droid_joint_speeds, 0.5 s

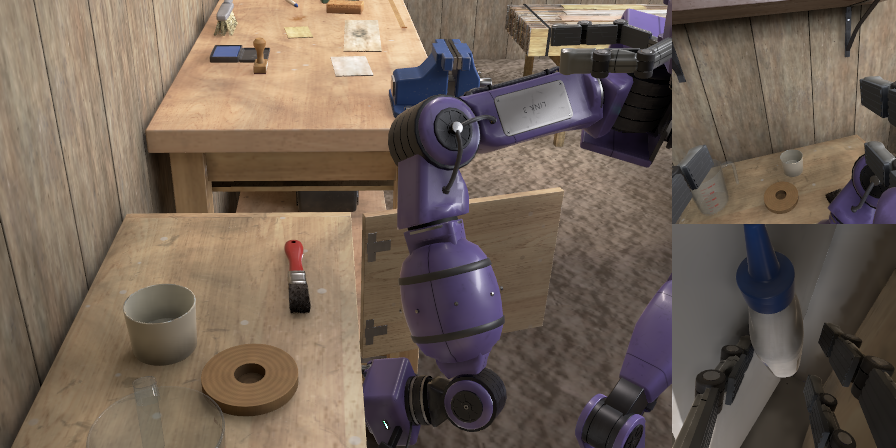R joints 124 47 -133 92 -130 95 59, 676 -347 693, 40 -86 -32, 26 -23 94, 55. L joints 108 54 -22 128 59 -61 -134, 557 -103 1238, 54 -84 -7, -83 -55 10, 128. Torso joints 261. Camera 1225 250 1423, -63 -61 -48, -70 72 0

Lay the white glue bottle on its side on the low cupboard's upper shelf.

[0.01, 0.10, 0.15, 0.11, 0.04, -0.02, -0.28, 0.57, -0.01, 0.00, 0.00, 0.00, 0.00, 0.00, 0.00, 0.00, 0.002]
